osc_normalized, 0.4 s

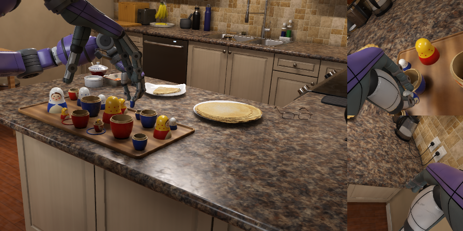R 376 -311 355, 0 0 -100, 100 0 0, 96, tips 15 -12 123, 21 106 124, 4 106 125, -13 107 122. L 606 317 114, -1 0 -100, -83 55 1, 7, tips 16 -36 124, 24 -58 125, 7 -58 125, -10 -42 59. Base. Camera 247 -991 523, 35 88 -33, 93 -36 4

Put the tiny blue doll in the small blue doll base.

[0.000, 0.000, 0.000, 0.000, 0.000, 0.000, -1.00, 0.000, 0.000, 0.000, 0.000, 0.000, 0.000, 0.000, 0.000, 0.000, 0.000, 0.000, 0.000, 0.230, 0.248, -0.124, -0.007, -0.013, 0.395, 0.90, -0.007, 0.029, 0.009, 0.002, -0.018, 0.006, 0.000, 0.000, 0.000, 0.000, 0.006, 0.023, 0.000, 0.000, 0.000]
